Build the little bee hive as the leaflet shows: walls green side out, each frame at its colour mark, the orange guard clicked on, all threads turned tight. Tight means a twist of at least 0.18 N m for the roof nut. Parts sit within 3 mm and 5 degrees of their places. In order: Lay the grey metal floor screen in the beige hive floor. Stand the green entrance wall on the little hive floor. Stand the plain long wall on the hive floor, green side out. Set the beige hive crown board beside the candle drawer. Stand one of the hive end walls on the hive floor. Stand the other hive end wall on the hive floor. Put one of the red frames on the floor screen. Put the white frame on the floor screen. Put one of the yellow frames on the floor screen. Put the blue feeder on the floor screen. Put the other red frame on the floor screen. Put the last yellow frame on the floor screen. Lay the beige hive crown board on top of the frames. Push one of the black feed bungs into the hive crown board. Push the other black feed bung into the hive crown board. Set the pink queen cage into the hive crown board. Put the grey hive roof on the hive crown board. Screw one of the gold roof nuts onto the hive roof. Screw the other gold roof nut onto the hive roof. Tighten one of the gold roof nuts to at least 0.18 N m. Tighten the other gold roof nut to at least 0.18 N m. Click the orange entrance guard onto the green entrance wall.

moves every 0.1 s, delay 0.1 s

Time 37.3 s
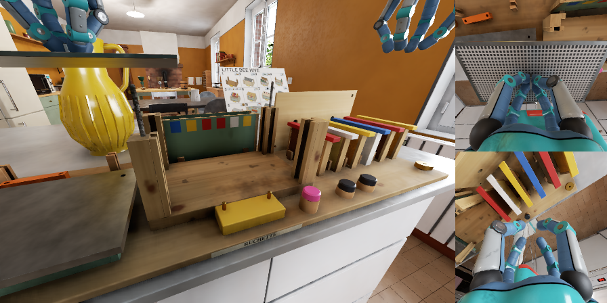C523 R576485332501600499550499413030t500478623i521500623m500522623r479500623e627439282 L457491302500600501550500587004t500508623i509500623m500491623r492500622e399441259 E483524

L518496506500499500500i484502491m501515491r515502491
L530495511500498500500i484502491m501515491r515502491
L542493517500498500500i484502490m501515491r515502490
L550493520501498500500i484502490m501515491r515502490
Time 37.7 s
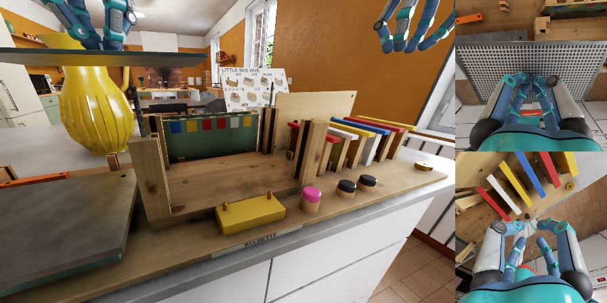C523 R576486332501600499550499413030t500478623i521500623m500522623r479500623e627439282 L466490307500600501548500588004t500508623i509500623m500491623r492500622e405442263 E483524

L554493521501497500500i484502490m501515491r515502490
L554493521500497500500i484502490m501515491r515502491
L549498519500498500500i484502490m501515491r515502491
L542506516501498500500i484502490m501515491r515502491
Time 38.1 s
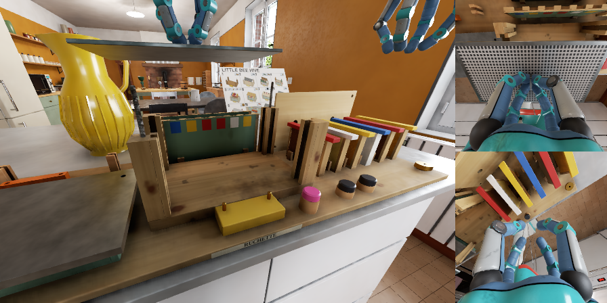C524 R576486332501600499550499413030t500478623i521500623m500522623r479500623e627439282 L489487316499600500545500589003t500508623i509500623m500491623r492500622e430442270 E483524

L528519512i484502490m501515491r515502490
L515531507i484502490m501515491r515502490e514525506
L505537504i484502490m501515491r515502490e500529507
L501536502i484502490m501515491r515502491
